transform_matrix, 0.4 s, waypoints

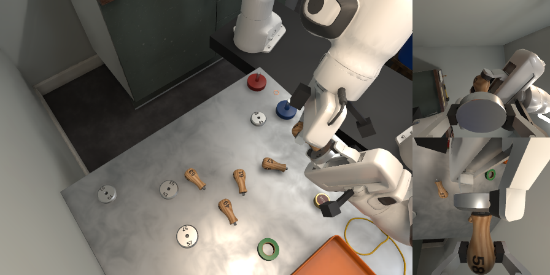R 485 86 284, 49 -1 -87, 80 41 45, 33. L 470 143 255, 20 -88 44, -8 43 90, 57. Camera 823 163 796, -33 -34 -88, -71 70 0
right matrix: -0.351 0.797 0.491 0.485 0.914 0.406 -0.006 0.086 -0.204 0.446 -0.871 0.284; gripper: 0.033
left matrix: 0.976 -0.084 0.199 0.470 0.216 0.428 -0.878 0.143 -0.011 0.900 0.436 0.255; gripper: 0.057

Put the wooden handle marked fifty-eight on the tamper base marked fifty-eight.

right matrix: -0.354 0.796 0.491 0.484 0.913 0.409 -0.005 0.089 -0.204 0.446 -0.871 0.283; gripper: 0.001
left matrix: 0.750 -0.631 0.201 0.470 0.427 0.228 -0.875 0.142 0.506 0.742 0.440 0.255; gripper: 0.047
